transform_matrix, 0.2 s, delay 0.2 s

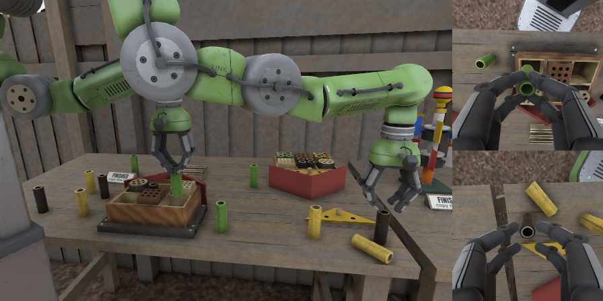R 466 -514 106, 0 0 -100, -40 92 0, 22, tips 18 -19 147, 18 19 146, -18 19 146, -18 -19 146. L 273 -59 172, 1 0 -100, -41 91 0, 1, tips 19 7 146, 18 -10 146, -18 -8 146, -18 6 147. Base. Camera -198 -526 404, 80 53 -29, 55 -84 -2
right matrix: -0.915 -0.403 -0.001 0.466 -0.403 0.915 0.003 -0.514 -0.001 0.003 -1.000 0.106; gripper: 0.022; thumb: 0.018 -0.019 0.147; index: 0.018 0.019 0.146; middle: -0.018 0.019 0.146; ring: -0.018 -0.019 0.146
left matrix: -0.914 -0.405 0.011 0.273 -0.405 0.914 0.004 -0.059 -0.012 -0.001 -1.000 0.172; gripper: 0.001; thumb: 0.019 0.007 0.146; index: 0.018 -0.010 0.146; middle: -0.018 -0.008 0.146; ring: -0.018 0.006 0.147
base: 0.000 0.000 0.000

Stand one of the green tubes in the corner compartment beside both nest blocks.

right matrix: -0.915 -0.403 -0.001 0.466 -0.403 0.915 0.002 -0.514 0.000 0.003 -1.000 0.106; index: 0.018 0.019 0.147
left matrix: -0.914 -0.405 0.021 0.273 -0.405 0.914 0.010 -0.059 -0.023 0.000 -1.000 0.134; gripper: 0.000; thumb: 0.019 0.005 0.145; index: 0.018 -0.007 0.145; middle: -0.018 -0.003 0.145; ring: -0.018 0.001 0.145
